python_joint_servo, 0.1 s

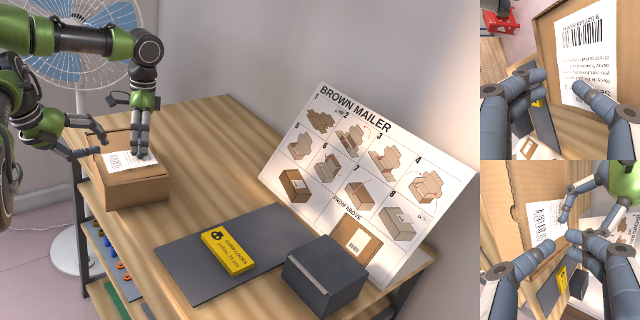R joints -51 -12 105 -20 -89 76, 412 -51 912, 78 -37 -50, 46 -20 87, 11, tips 0 -14 145, 12 14 146, -12 15 146. L joints -27 30 52 6 -83 -113, 492 -101 882, -54 -48 -70, 53 45 -72, 29, tips 0 23 145, 12 -23 146, -12 -23 146. Torso joints 738. Base. Camera -100 -666 1433, 74 38 -56, 54 -83 15
right.servo_j([-0.898, -0.203, 1.825, -0.342, -1.549, 1.326])
right.gripper.move(0.011)
right.move_thumb(0.000, -0.014, 0.145)
right.move_index(0.012, 0.014, 0.146)
right.move_middle(-0.012, 0.015, 0.146)
left.servo_j([-0.463, 0.525, 0.900, 0.099, -1.456, -1.977])
left.gripper.move(0.029)
left.move_thumb(0.000, 0.023, 0.145)
left.move_index(0.012, -0.023, 0.146)
left.move_middle(-0.012, -0.023, 0.146)
torso.move(0.738)
base.move(0.000, 0.000, 0.000)

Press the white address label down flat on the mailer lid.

right.servo_j([-0.665, -0.210, 1.885, -0.099, -1.596, 0.855])
right.gripper.move(0.005)
right.move_thumb(0.000, -0.008, 0.143)
right.move_index(0.012, 0.010, 0.145)
right.move_middle(-0.012, 0.011, 0.145)
left.servo_j([-0.460, 0.531, 0.862, 0.101, -1.437, -1.982])
left.gripper.move(0.063)
left.move_thumb(0.000, 0.057, 0.146)
torso.move(0.737)
